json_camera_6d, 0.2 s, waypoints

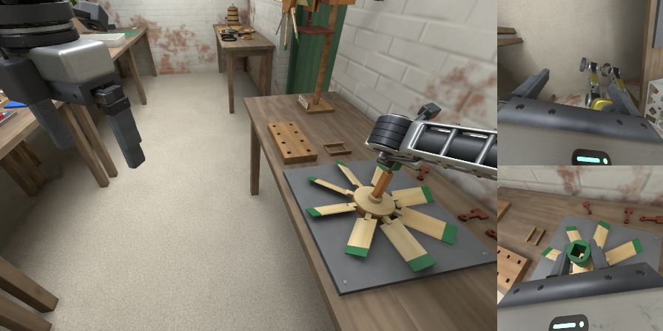R 376 -24 559, 59 15 79, 66 48 -58, 35. L -196 -24 287, 0 77 63, 94 21 -26, 110. Base. Camera 539, 0 -77 -63
{"right": {"position": [0.376, -0.024, 0.559], "rotation": [0.462, -0.867, -0.188, 0.658, 0.477, -0.583], "gripper": 0.035}, "left": {"position": [-0.196, -0.024, 0.287], "rotation": [0.338, -0.596, 0.728, 0.941, 0.214, -0.262], "gripper": 0.110}, "base": [0.000, 0.000, 0.000]}

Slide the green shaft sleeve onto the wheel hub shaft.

{"right": {"position": [0.376, -0.013, 0.567], "rotation": [0.461, -0.867, -0.187, 0.661, 0.476, -0.580], "gripper": 0.025}, "left": {"position": [-0.196, -0.024, 0.287], "rotation": [0.338, -0.596, 0.728, 0.941, 0.214, -0.262], "gripper": 0.110}, "base": [0.000, 0.000, 0.000]}
